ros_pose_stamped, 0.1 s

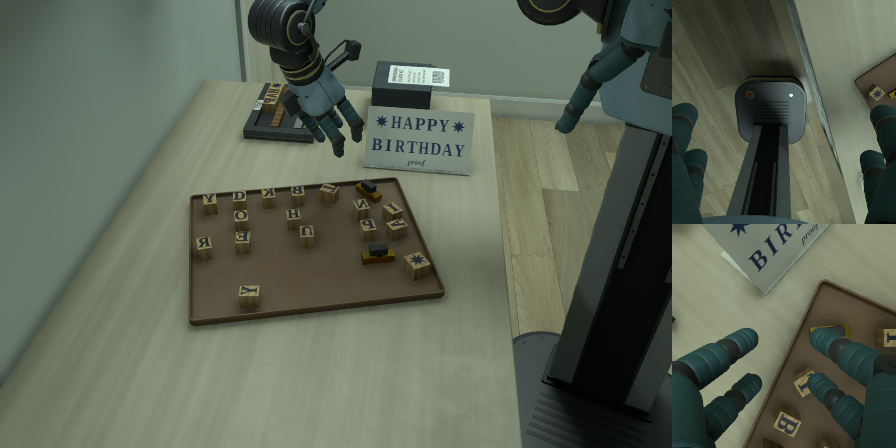R 207 -500 101, -38 18 -91, 46 89 -2, 34, tips 19 -25 131, 19 25 131, -19 25 131, -19 -25 131. L 404 -80 326, 0 0 -100, 0 -100 0, 112, tips 19 66 131, 19 -66 131, -19 -66 131, -19 66 131. Base. Camera 1010 -82 629, -70 -37 -61, -47 88 1
right_pose: {position: {x: 0.2073, y: -0.5001, z: 0.1011}, orientation: {x: -0.233, y: -0.949, z: -0.043, w: 0.210}}
right_gripper: {position: 0.0338}
right_thumb: {thumb_x: 0.0187, thumb_y: -0.0248, thumb_z: 0.1312}
right_index: {index_x: 0.0186, index_y: 0.0252, index_z: 0.1311}
right_middle: {middle_x: -0.0186, middle_y: 0.0252, middle_z: 0.1308}
right_ring: {ring_x: -0.0186, ring_y: -0.0246, ring_z: 0.1308}
left_pose: {position: {x: 0.4040, y: -0.0800, z: 0.3263}, orientation: {x: -1.000, y: 0.000, z: 0.001, w: 0.001}}
left_gripper: {position: 0.1117}
left_thumb: {thumb_x: 0.0186, thumb_y: 0.0661, thumb_z: 0.1310}
left_index: {index_x: 0.0186, index_y: -0.0661, index_z: 0.1310}
left_middle: {middle_x: -0.0186, middle_y: -0.0661, middle_z: 0.1310}
left_ring: {ring_x: -0.0186, ring_y: 0.0661, ring_z: 0.1310}
base: {forward: 0.0000, left: 0.0000, turn_left: 0.000}

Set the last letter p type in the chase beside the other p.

right_pose: {position: {x: 0.2608, y: -0.4287, z: 0.0953}, orientation: {x: -0.351, y: -0.912, z: -0.077, w: 0.199}}
right_gripper: {position: 0.0342}
right_thumb: {thumb_x: 0.0187, thumb_y: -0.0250, thumb_z: 0.1311}
right_index: {index_x: 0.0186, index_y: 0.0247, index_z: 0.1311}
right_middle: {middle_x: -0.0186, middle_y: 0.0254, middle_z: 0.1308}
right_ring: {ring_x: -0.0186, ring_y: -0.0242, ring_z: 0.1308}
left_pose: {position: {x: 0.4041, y: -0.0798, z: 0.3263}, orientation: {x: -1.000, y: 0.000, z: 0.000, w: 0.000}}
base: {forward: 0.0001, left: 0.0001, turn_left: 0.000}
